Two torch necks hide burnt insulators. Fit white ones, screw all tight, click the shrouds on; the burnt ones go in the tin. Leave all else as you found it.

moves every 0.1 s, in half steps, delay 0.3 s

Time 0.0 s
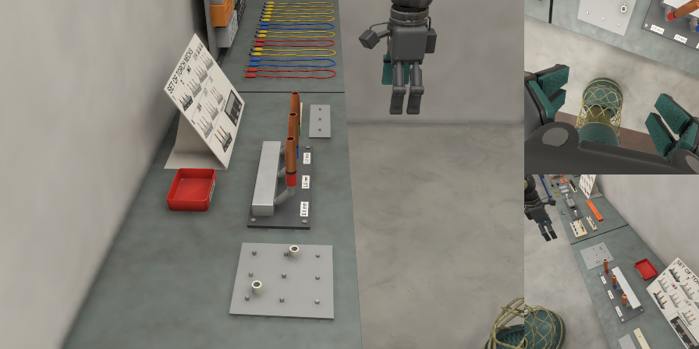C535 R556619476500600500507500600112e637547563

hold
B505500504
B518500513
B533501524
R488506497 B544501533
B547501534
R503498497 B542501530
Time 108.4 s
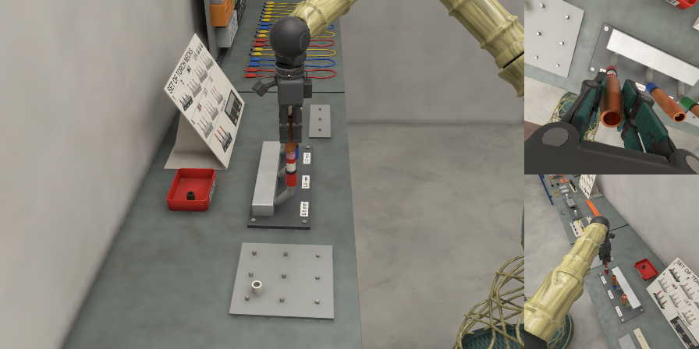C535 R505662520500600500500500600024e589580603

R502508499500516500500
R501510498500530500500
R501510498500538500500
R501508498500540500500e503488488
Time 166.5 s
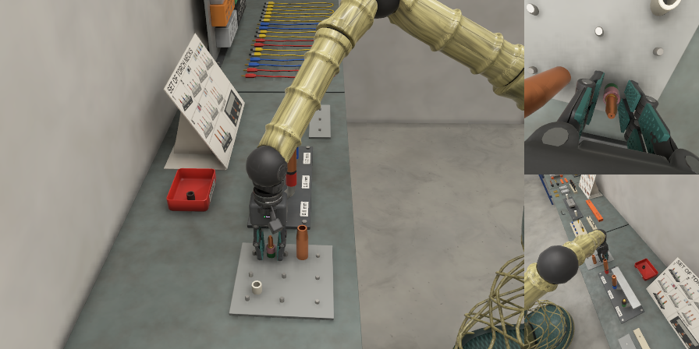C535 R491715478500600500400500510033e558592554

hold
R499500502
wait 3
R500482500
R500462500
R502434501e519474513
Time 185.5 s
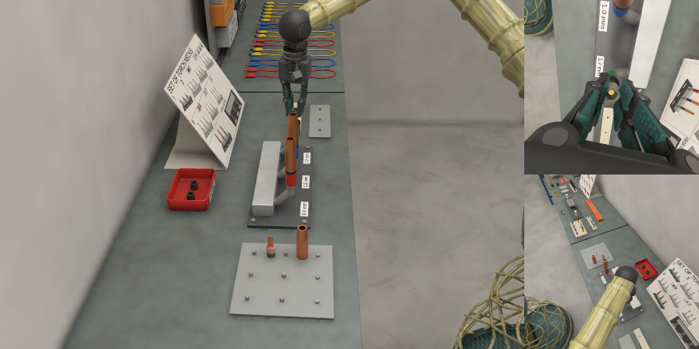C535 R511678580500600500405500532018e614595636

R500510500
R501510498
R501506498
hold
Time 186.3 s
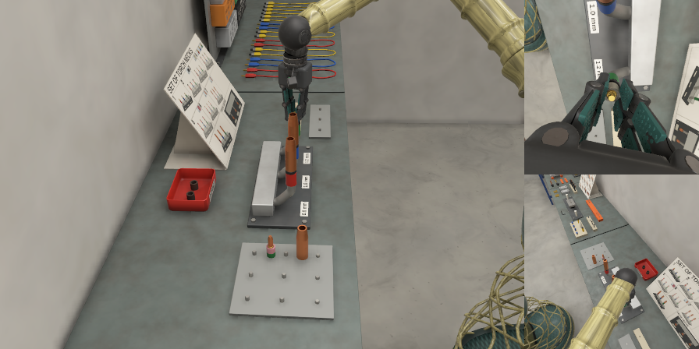C535 R511681579500600500410500543018e614595635

hold
hold
hold
hold
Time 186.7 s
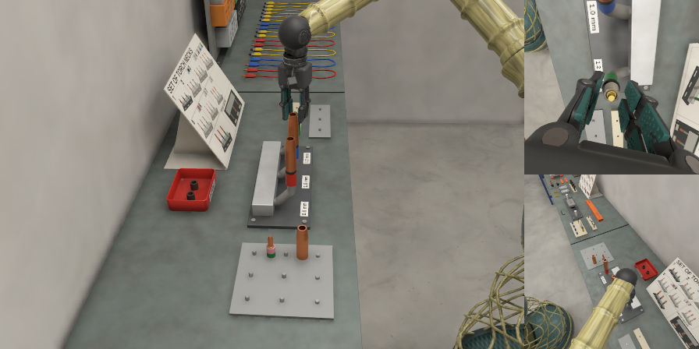C535 R511681579500600500410500543033e614595635

hold
R500482500
R501460498
R500432494e511484497
R498414485
R493410463500498500500
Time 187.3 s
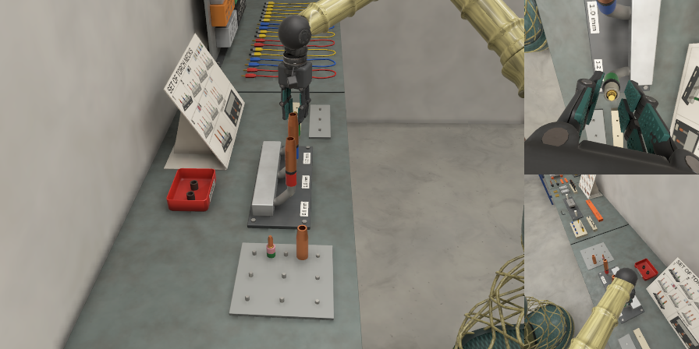C535 R511679580500600500410500543033e615594635

R488416437500496500500
R482430411500494500500e467456446
R479448393500492500500e454458438
R475468384500490500500e446462432
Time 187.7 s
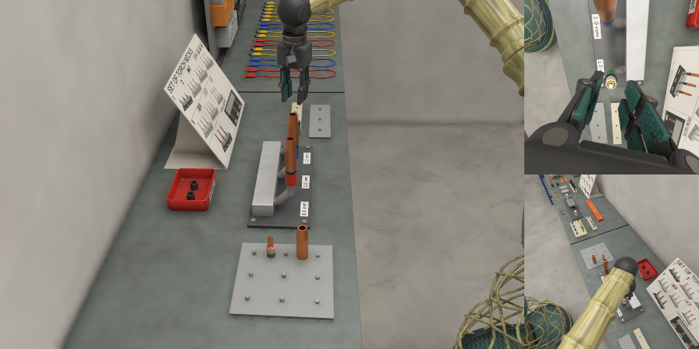C535 R510661574500600500409500542033e615586630

R473480381500490500500e443466427
R474490377500490500500e441472425
R474498377500490500500e442478423
R474504377498490499500e440482422
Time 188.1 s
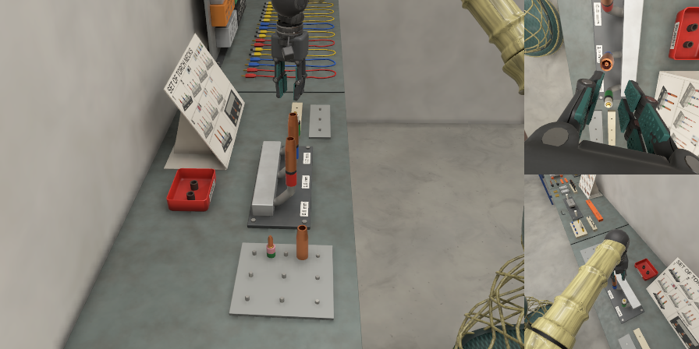C535 R506651551500600500407500537033e604577615

R474510379498490499500e442488423
R474516379498490501500e440494420
R474526379499490502500e441502418
R475538384499490502500
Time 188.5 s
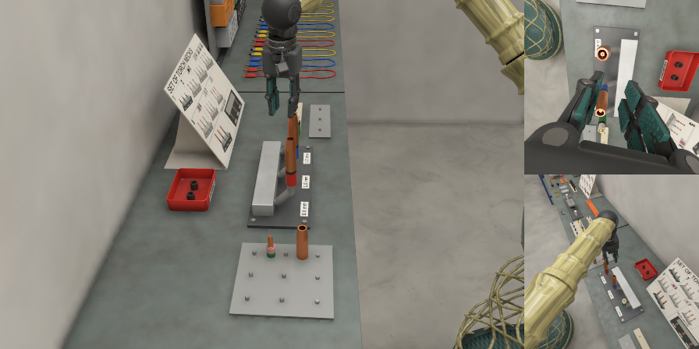C535 R501651525501600501404500530033e591573597

R476552388498490499500
R477568399498490501500
R480584412498490501500e442534437
R484600428498490501500e445544450
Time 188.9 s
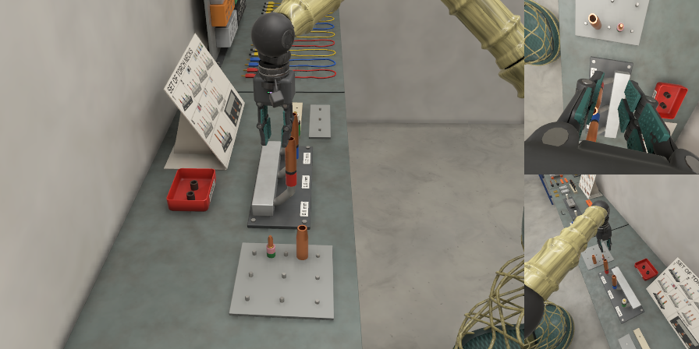C535 R496657500500600501403500522033e579574578

R488610445498490501500e449546460
R493608465499492502500e458546472
R497598481499492502500
R498576491
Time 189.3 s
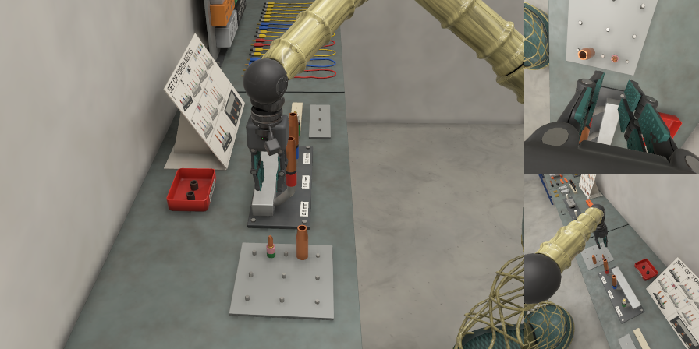C535 R492676482500600500401500515033e567582565

R499550498
R500524500
hold
hold
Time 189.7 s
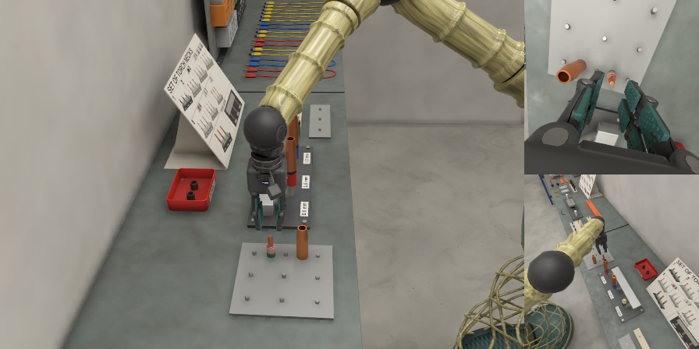C535 R491694478500600500401500510033e562589562

R502514501500498500500
R502528501
R500546500
R500556500e482528497
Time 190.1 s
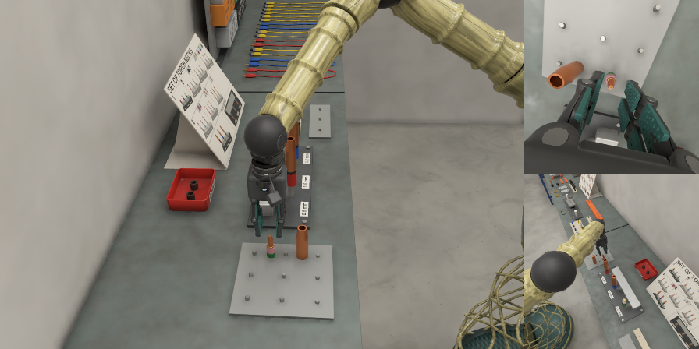C535 R491696478500600500401500510033e561589562

R500560500
R500556500
R500542500
R502528501
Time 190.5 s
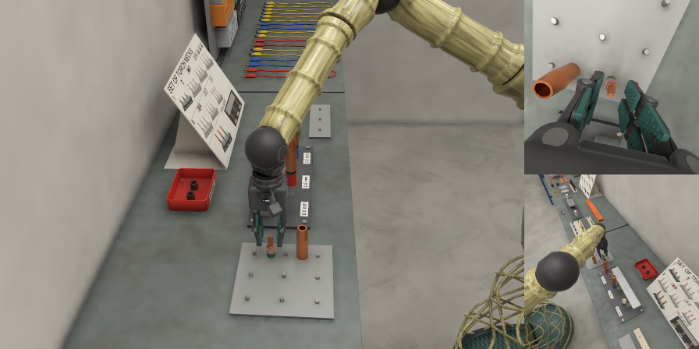C535 R491707478500600500400500510033e558595560

R502512501
hold
R501500498
hold
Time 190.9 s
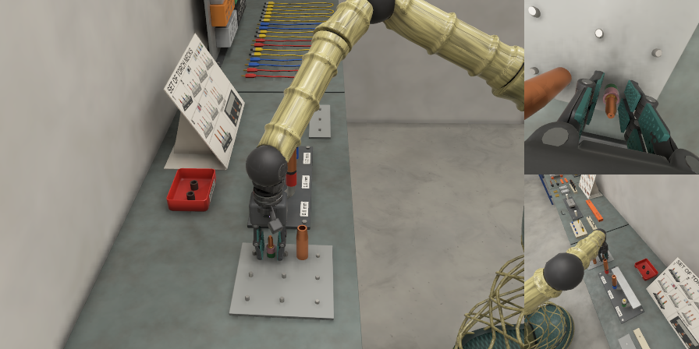C535 R491715478500600500400500510033e556597559

hold
hold
R500498500500500500467
hold
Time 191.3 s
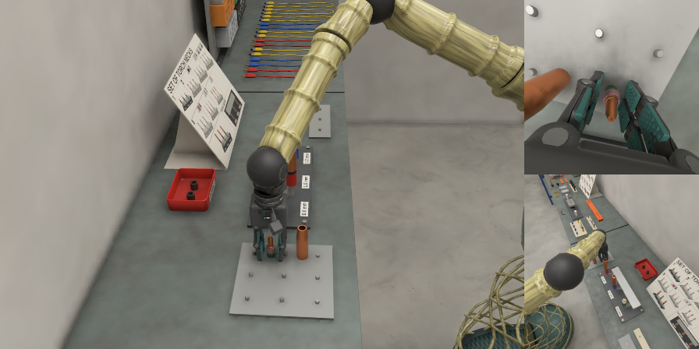C535 R491715478500600500400500510033e556597559

hold
hold
hold
hold
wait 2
